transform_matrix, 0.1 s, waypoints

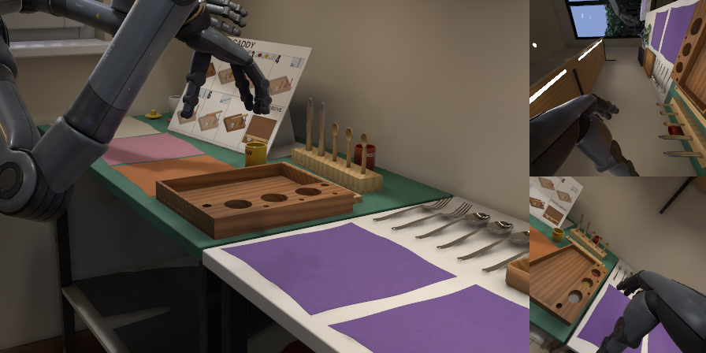R 402 -438 1042, 0 0 -100, 100 0 0, 96, tips 17 -13 122, 29 106 123, 6 107 125, -18 107 121. L 621 -24 1112, 84 -10 -53, -11 93 -34, 96, tips 17 13 122, 29 -106 123, 6 -107 125, -18 -107 121. Base. Camera -118 -1432 1264, 50 82 -29, 86 -51 2
right matrix: 0.000 1.000 -0.001 0.402 1.000 0.000 0.000 -0.438 0.000 -0.001 -1.000 1.042; gripper: 0.096; thumb: 0.017 -0.013 0.122; index: 0.029 0.106 0.123; middle: 0.006 0.107 0.125; ring: -0.018 0.107 0.121
left matrix: -0.526 -0.108 0.844 0.621 -0.346 0.933 -0.096 -0.024 -0.777 -0.342 -0.528 1.112; gripper: 0.096; thumb: 0.017 0.013 0.122; index: 0.029 -0.106 0.123; middle: 0.006 -0.107 0.125; ring: -0.018 -0.107 0.121
base: 0.000 0.000 0.000

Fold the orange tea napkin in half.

right matrix: 0.000 1.000 0.000 0.402 1.000 0.000 0.000 -0.438 0.000 0.000 -1.000 1.042
left matrix: -0.609 -0.334 0.719 0.616 -0.514 0.857 -0.037 -0.003 -0.604 -0.392 -0.694 1.076
